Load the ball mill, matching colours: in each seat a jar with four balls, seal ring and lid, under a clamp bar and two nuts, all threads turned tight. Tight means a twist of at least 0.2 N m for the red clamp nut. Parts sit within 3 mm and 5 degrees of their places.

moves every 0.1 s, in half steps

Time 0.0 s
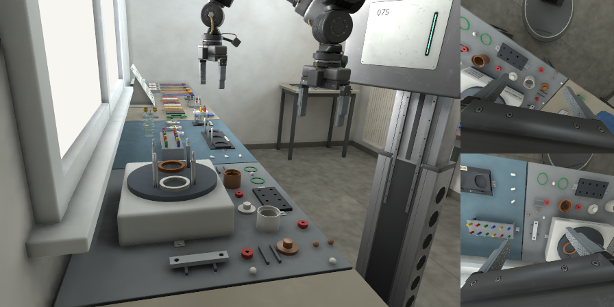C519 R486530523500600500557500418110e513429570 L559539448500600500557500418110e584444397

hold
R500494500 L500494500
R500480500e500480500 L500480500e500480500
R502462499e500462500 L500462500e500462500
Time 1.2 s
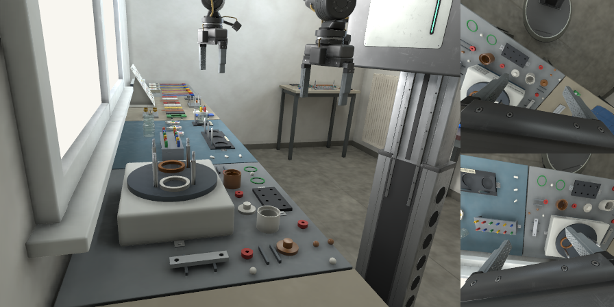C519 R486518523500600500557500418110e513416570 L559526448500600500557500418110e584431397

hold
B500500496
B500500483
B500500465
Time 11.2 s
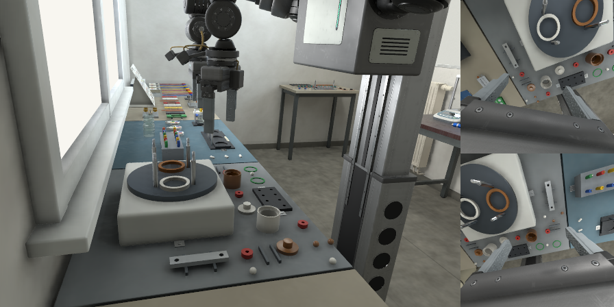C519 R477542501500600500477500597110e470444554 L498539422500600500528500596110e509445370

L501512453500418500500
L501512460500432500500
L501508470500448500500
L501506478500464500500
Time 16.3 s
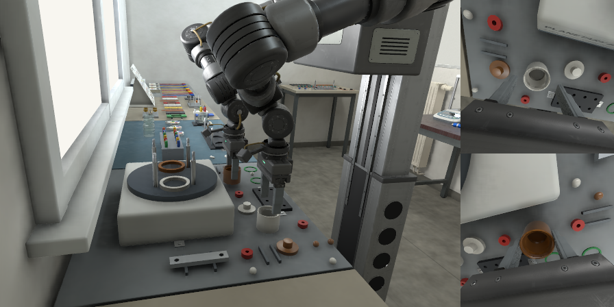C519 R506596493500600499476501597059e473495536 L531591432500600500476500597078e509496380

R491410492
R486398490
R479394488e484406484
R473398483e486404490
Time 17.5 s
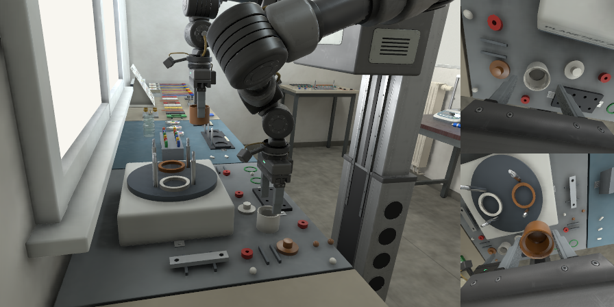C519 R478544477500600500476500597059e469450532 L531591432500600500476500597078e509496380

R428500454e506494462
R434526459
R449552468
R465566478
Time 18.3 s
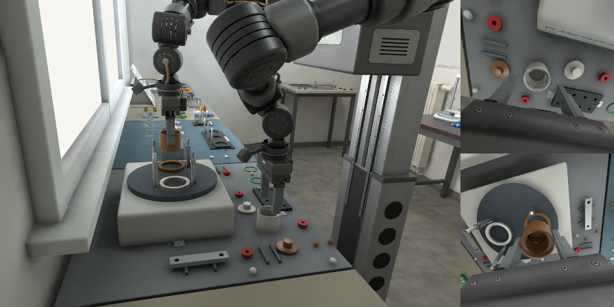C519 R461563466500600500476500597059e470464519 L530591432500600500476500597078e509496380

R503520501
hold
R503498501
hold
hold
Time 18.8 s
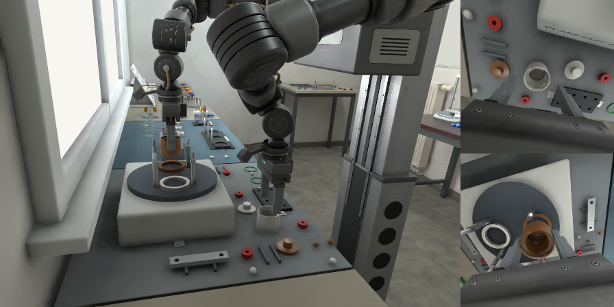C519 R462566466500600500476500597059e470466519 L531591432500600500476500597078e509496380

hold
R502516499 L499516498
R504534499 L497534499
R504542501 L499544498
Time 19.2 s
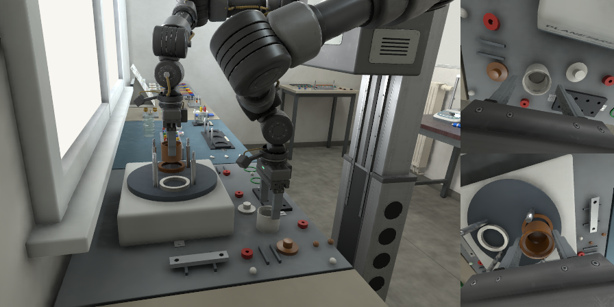C519 R462571466500600500476500597059e471469518 L530596432500600500476500597078e510499380

R502538499 L499540498
R502532499 L500532500
R502522499 L500522500e503508508
R503510501 L503510501e498500507
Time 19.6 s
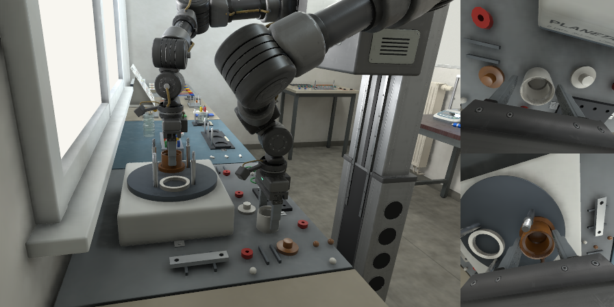C519 R462577466500600500476500597059e472474517 L530602432500600500476500597078e512503379

Le499500504
L500500500
hold
hold
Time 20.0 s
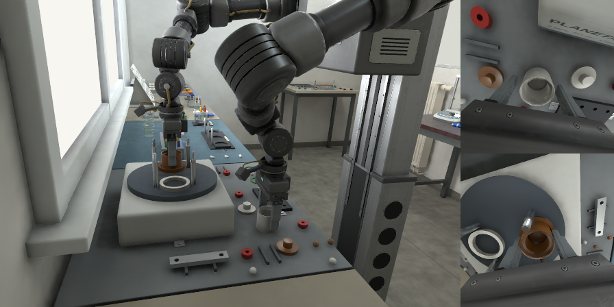C519 R462577466500600500476500597059e472474517 L530602432500600500476500597078e512503379

R503504501500500500513 L500500500498500501462
hold
hold
hold
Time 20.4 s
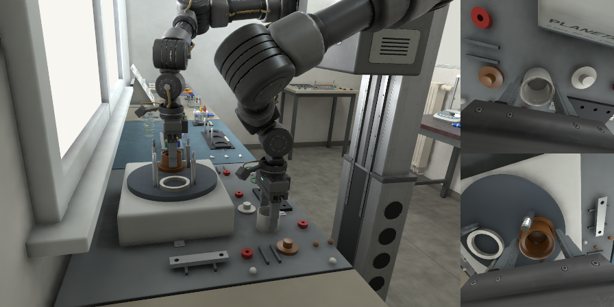C519 R462578466500600500476500597072e472475517 L530602432500600500476500597059e512503380

hold
hold
R500496500 L500496500
R498486501 L498484501
R500470500 L494468502
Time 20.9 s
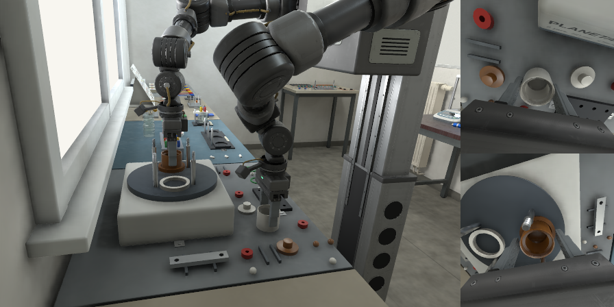C519 R462576466500600500476500597072e471474517 L530601432500600500476500597059e512502380

R502452506500496500500 L486448502
R506440511500494500500 L480428502
R509430522499490498500 L472410503
R516430535499484498460 L466400505
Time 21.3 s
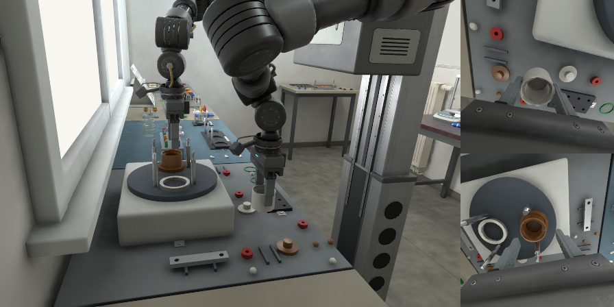C519 R464563469500600499470501595072e470465522 L525585432500600500476500597059e507491380

R521440546500478500460e491440549 L458398506
R525458557502472499460 L451400506
R528480566502468499461 L443404506
R532504572500464500500 L437406506e494404494
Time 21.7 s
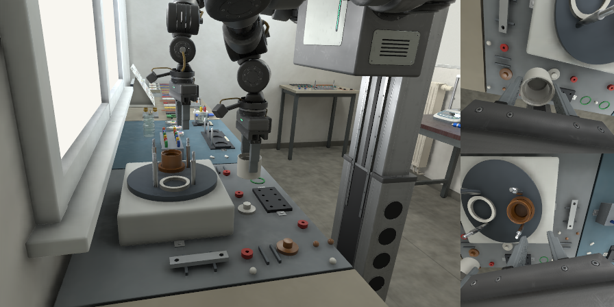C519 R468555480500600500454500589039e468455533 L516566433500600500476500597059e503472380

R532528572500464500500 L430414506e499410496
R532544572499466498500 L425418508
R532558572500466500500 L418430508
R531570570500464500500 L412440508e501438510
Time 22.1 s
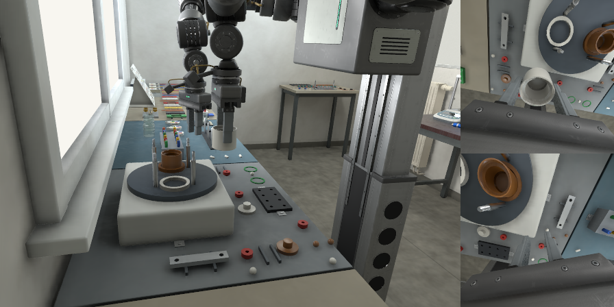C519 R476566497500600499430500571029e468460545 L498548435500600500476500597059e503455380

R530574564500468500500 L408456509e498440526
R526580561500472500500e507568546 L404468509e494458534
R523582549500476500500e511580545 L412496508e489494531
R518584541500480500500 L422524507e486518534
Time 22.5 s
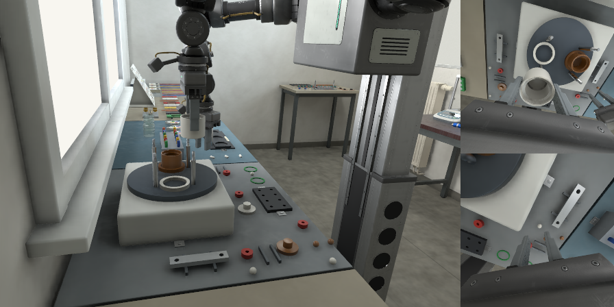C519 R481583508500600499417500556029e469474555 L478544437500600500476500597059e501447386

R514582529500486500500e516574524 L436552504
R508570518500490500500e518568522 L453568503e485560526
R505554509500494500500e516554516 L475576502
R504538507 L492574501
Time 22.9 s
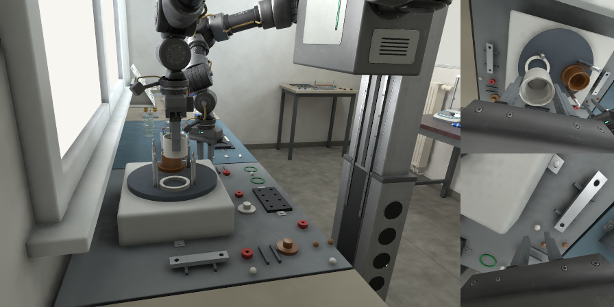C519 R483597512501600500413501550029e472488559 L469559438500600499476501597059e498458392

R501518504 L500558500
L504540499
L504520499
hold
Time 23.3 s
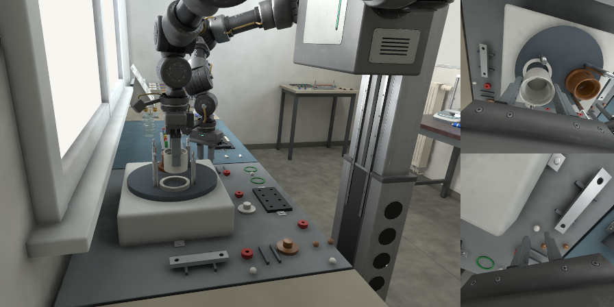C519 R483598513500600500413500550029e473490560 L470566438500600500476500597059e498465394

hold
hold
R502500499
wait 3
R499512498 L497516499
R497526497 L496534499
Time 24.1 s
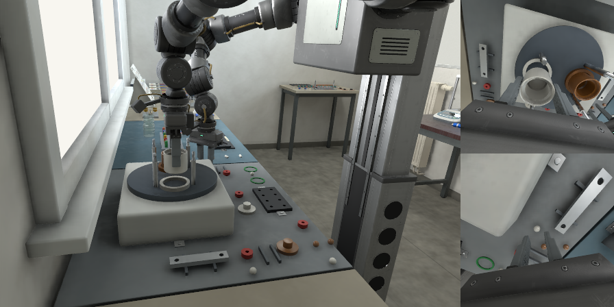C519 R483599512500600500413500550029e473490559 L470566438500600500476500597059e498466394

R499532498500498500500 L497544499
R500530500 L499540498
R500524500 L502532499
R502516499 L503520501
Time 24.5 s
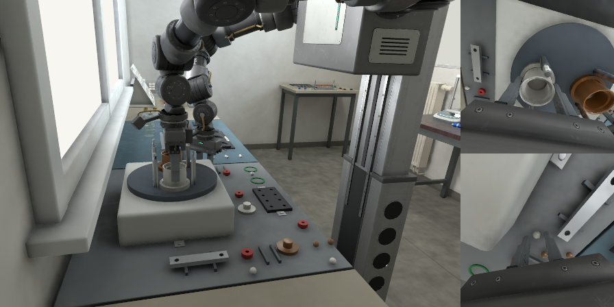C519 R483606512500600500413501549029e474495558 L469577437500600500476500597059e498473396

R503508501
hold
L500502500
hold
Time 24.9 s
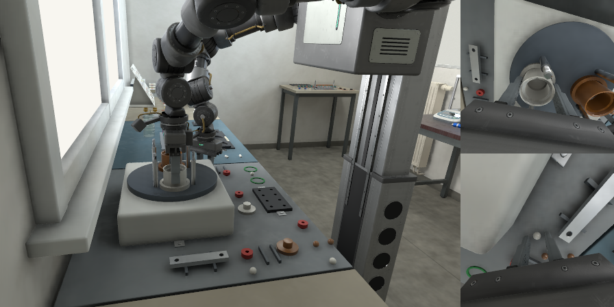C519 R483607512500600500413500549029e475496558 L469577437500600499476500597059e498474396

R500500500500500500480 L500504500502500499513
hold
hold
hold
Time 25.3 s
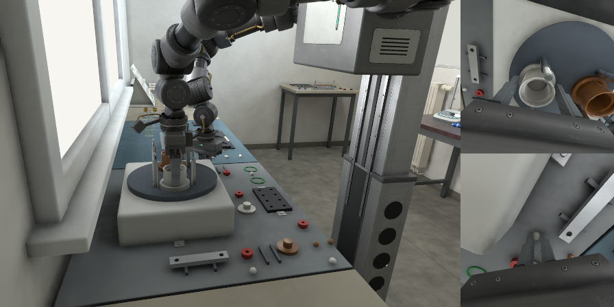C519 R483607512500600500413500549014e475496558 L469578437500600500476500597072e498474396

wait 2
R500496500500500500495 L502496499
R500484500 L500484500
R499470498 L500468500
R499454496 L504450499
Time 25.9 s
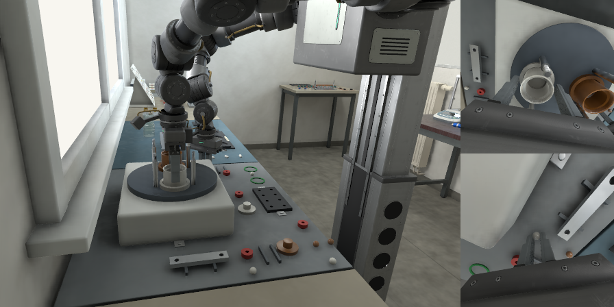C519 R483604512500600500413500549013e474493558 L469575437500600500476500597072e498472395

R499438490 L508438493
R498424480 L515432482
R496414470 L526434470500500500460
R494412458e482436464 L541452457500498500460
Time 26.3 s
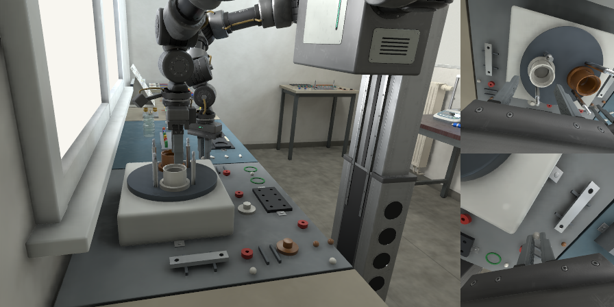C519 R482588508500600499413500549013e471483558 L472561434500600500476500597072e500462388

R491416446 L550476448499500498460
R489424436 L558506439499500498467e525490437
R489426428500502500500 L564528432e531508433
R488428424 L564546432
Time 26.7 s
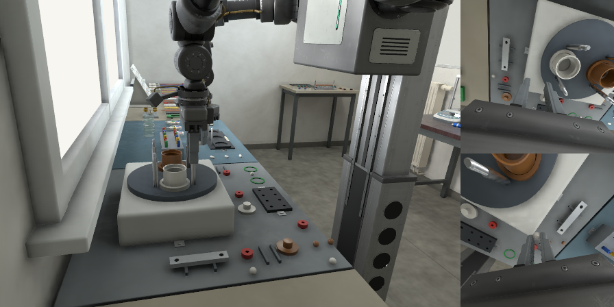C519 R480573497500600500413500550013e468471547 L482560423500600500475500597029e505460374

R488432424 L561558436
R486438418 L562568438
R485450416 L560568438
R484466415 L560570438
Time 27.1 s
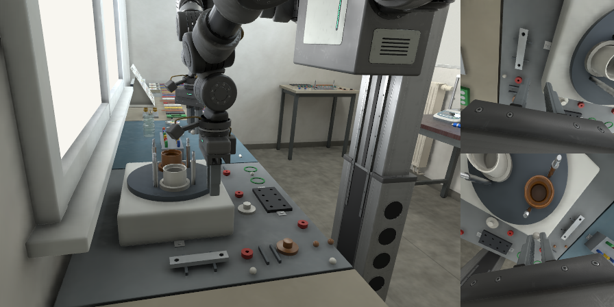C519 R477560481500600500414500550013e468462532 L495572410500600500475500597029e513470361

R486480412 L560568438
R486496406 L562570438
R484510402 L558568441e566560445
R484524402 L552560447e561552455
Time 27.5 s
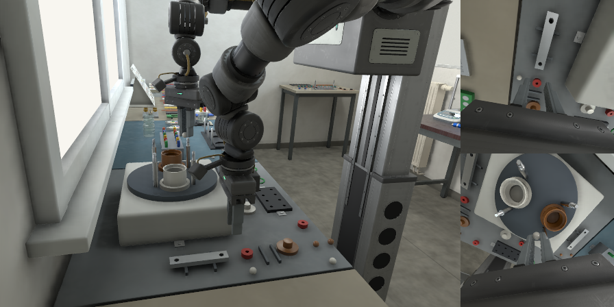C519 R474556461501600500414501550013e472462514 L507587396500600500475500597029e524481349

R483528404 L544550454
R485528416 L531536467
R486524433 L522524478
R490520451499502503500 L510512492
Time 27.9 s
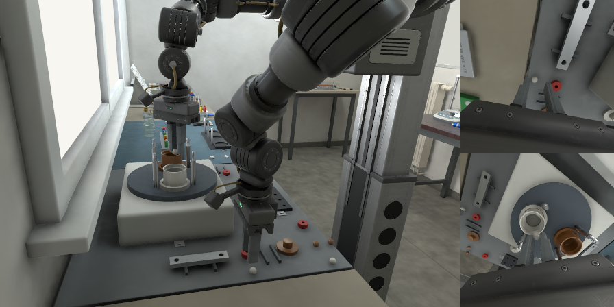C519 R470562441501600500414501550013e480468495 L516597387500600500475500597029e533487343

R493514466
R496508482500500500500
L500498500
hold
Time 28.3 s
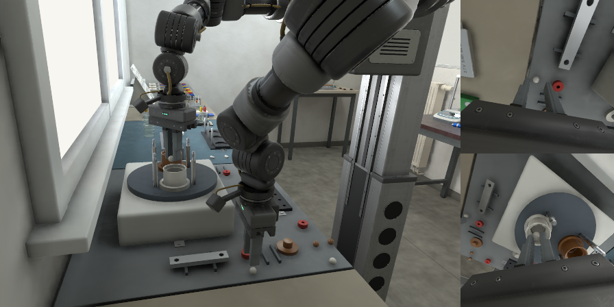C519 R469564436500600500414500551013e483470490 L517598387500600500475500597029e533487343

hold
hold
R501512502 L497514499e508516499
R501524502 L497528497e515530499
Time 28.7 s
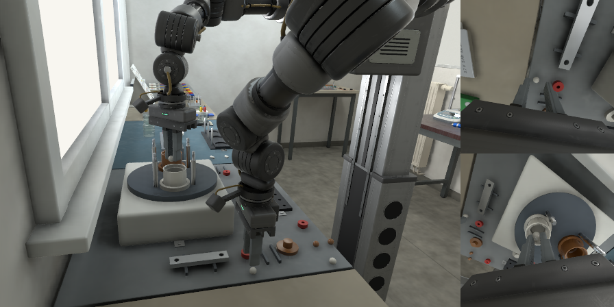C519 R469564436500600500414500551013e483470490 L517598386500600500475500597029e534488343

R503532501 L501534496e511532503
R502530499 L499532498
R500524500 L499524503
R499516503 L501516502
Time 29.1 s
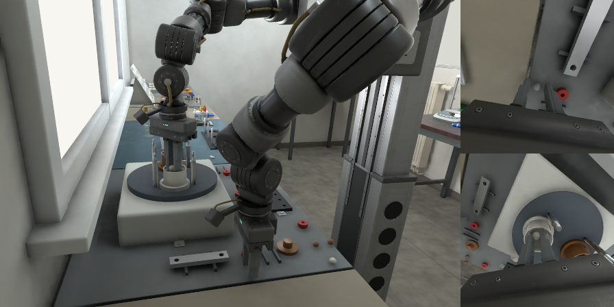C519 R469571436500600500414500551013e485475489 L516605386500600500475500597029e535494344

L500508500
hold
hold
R500500500500500500510 L501500502500500500480
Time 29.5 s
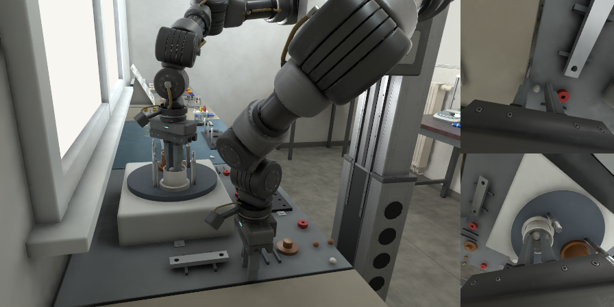C519 R469572436500600500414500551013e485475489 L516607386500600500475500597029e535494345

R500500500500500500504
hold
hold
R500496500 L500498500
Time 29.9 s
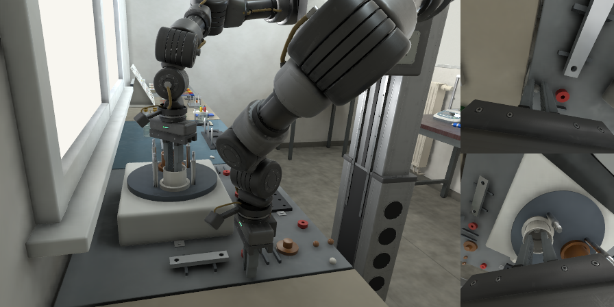C519 R469572436500600500414500551017e485475489 L516607386500600500475500597013e535494345

R500484500 L496488506500498500500
R501472502 L489476512500494500495
R501462515 L478464524500490500500
R501456529 L468456536500484500500
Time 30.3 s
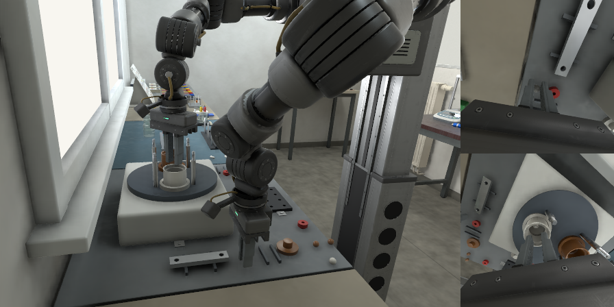C519 R469567437500600500414500551017e483472491 L514602388500600500471500596013e533492345

R502454546 L456446550500480500500
R504454562e463454565 L447438562500476500500
R505464580 L440438568500472500500
R508476594500500500512 L435440572500468500500
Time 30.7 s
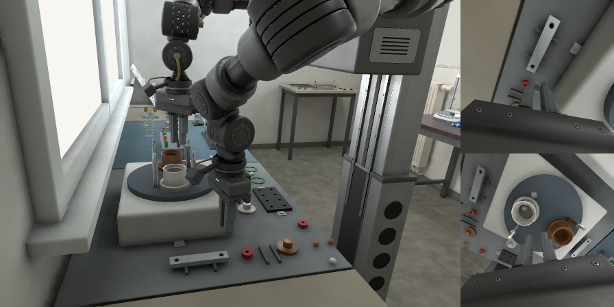C519 R470558452499600500414500551017e475463505 L502588403500600500452500588013e523487353

R506488601 L433442573499468498500
R507494603 L434442574499468498500e440466566
R506506601 L434442574498468501500
R507516599 L434444574498468501500
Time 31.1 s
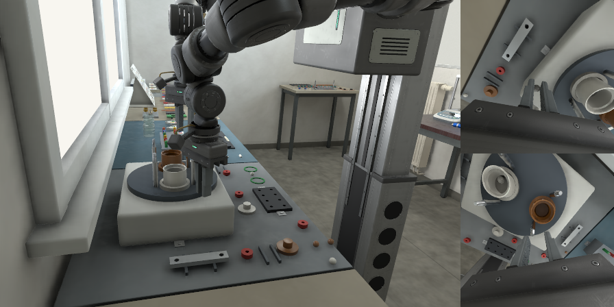C519 R472557473499600499414500551029e469461526 L488576419500600500433500574013e511481367

R508530594 L434448574500468500500
R507542590 L433452573501468502500e455456580
R505554585 L442460566501472502500e463456573
R506562582 L451468554500478500500
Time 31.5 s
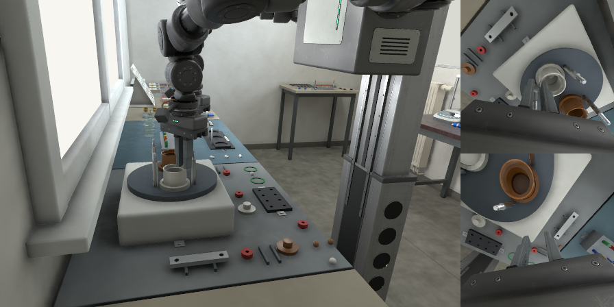C519 R473567492500600500414500551029e468466543 L475567433500600500418500558013e502473383

R506566582 L463480542500482500500
R505566580500498500500 L472488530500486500500
R505564580 L486494515
R505562580e516532566
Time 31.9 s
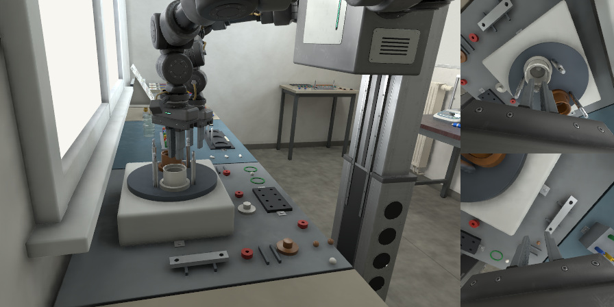C519 R475581510500600500413500550029e470476558 L470564439500600500414500551013e499472392

R506564582 L500500500
R507564580
R506556570
R503546560500500500500
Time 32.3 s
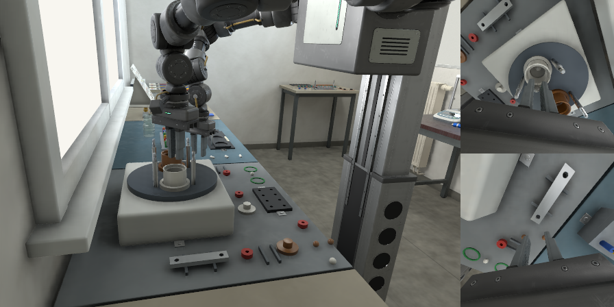C519 R476594526500600500413500550029e475483571 L470564439500600500414500551013e499472392

R502534544
R502524531
R501512516
hold
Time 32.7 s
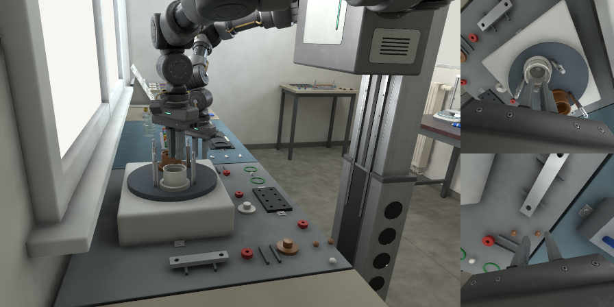C519 R476598531500600500413500550029e477486577 L470564439500600500414500551013e499472392

hold
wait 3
R501512497 L499512498
R501526497 L501524496
R502534499e511536501 L501530497
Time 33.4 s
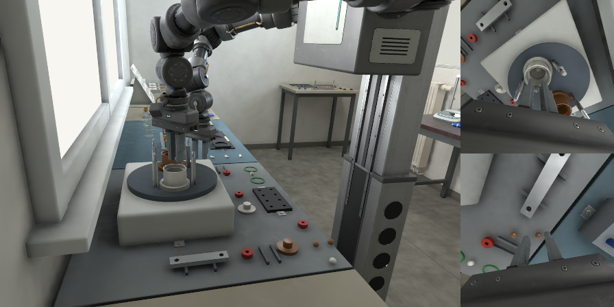C519 R476600531500600500413500550029e477488576 L470566439500600500414500551013e499473392

R500532500e513538502 L499530498
R501526502e508524499 L500524500
R500516500 L501514502
R502508499 L500508500
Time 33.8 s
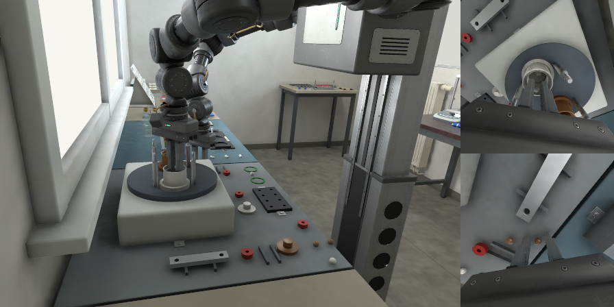C519 R476606531500600500413500550029e479493576 L470572439500600500414500551013e499477393

hold
hold
R500500500500500500480 L503500501500500500510
L503500501500500500504
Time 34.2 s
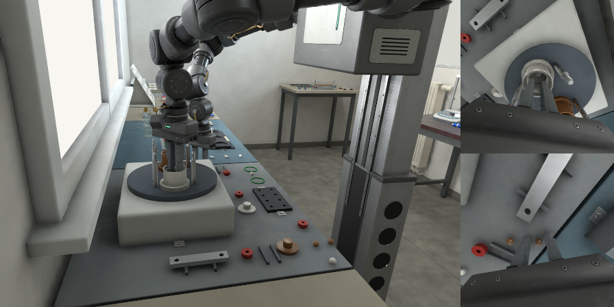C519 R476607531500600500413500550029e479494576 L470572438500600500414500551018e499477393

hold
hold
hold
hold
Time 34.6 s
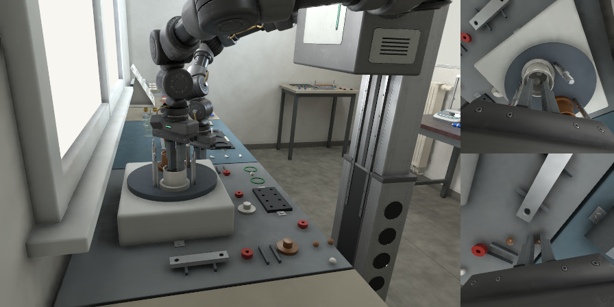C519 R476607531500600500413500550014e479494576 L470572438500600500414500551017e499477393

R500498500500500500495 L500496500
R500488494 L500484500
R497476484 L502468499
R494466470 L508454497
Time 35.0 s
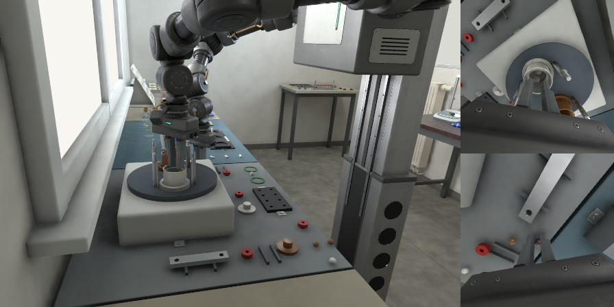C519 R476605530500600500413500550013e479492575 L470570439500600500414500551017e499475392

R492456456 L517446494e502450480
R489446441 L533440491e503436476
R487440428 L549444490500498500512e505436471
R483438417 L567462486e511458463
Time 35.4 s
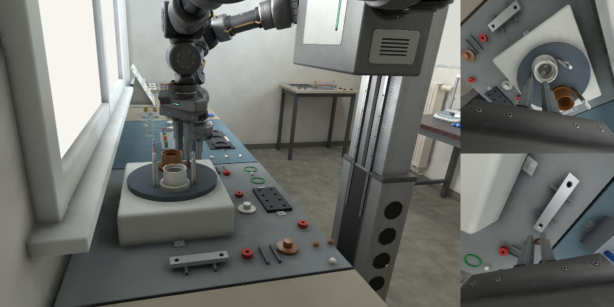C519 R473594518500600499413500550013e474487567 L476557437500600500414500551017e500463387

R484442413 L580486482
R482442407 L592510480
R480442408 L599526480
R481446410500502500500 L599540480
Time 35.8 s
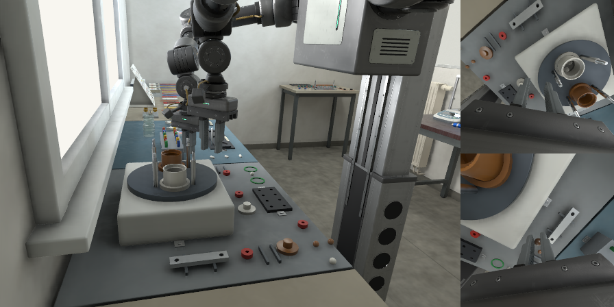C519 R470581499500600500413500550013e470480551 L495558433499600500414500551029e503464378

R483446409 L597548481
R483446409 L595552481e511548484
R483450409 L595554481
R484458419 L595552481
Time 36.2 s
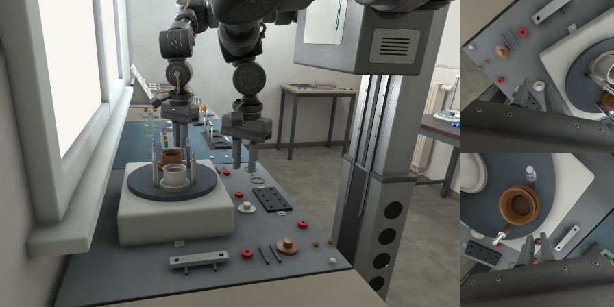C519 R465570480500600500414500551013e468474534 L515568429500600500414500551029e505474374

R486466431 L597554481
R489476449 L595552481
R493486465 L593552482
R496492480 L596552483
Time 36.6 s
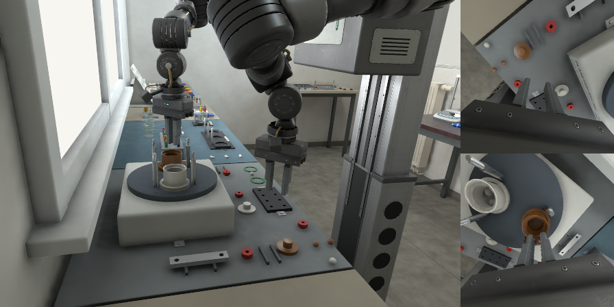C519 R463565469500600500414500551013e470471523 L533578425500600500414500551029e510490373

L596552483500498500500e528576503
L595552481
L593552482
L581544484
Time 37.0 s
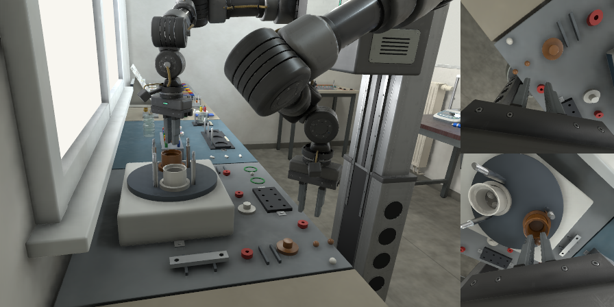C519 R463564467500600500414500551013e470470522 L555591420500600500413500550029e518507373

L569538486
L549528490
L535520493
L518510496
